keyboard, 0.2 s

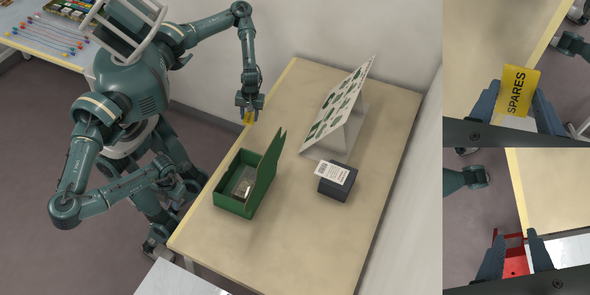R -212 1214 772, 0 100 0, 89 0 -46, 30. L 71 1239 1199, 0 100 1, -97 -1 25, 44. Base. Camera 1361, -3 77 64, 100 4 0

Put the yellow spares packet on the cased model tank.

L> a5 r2 s56 e3 x3
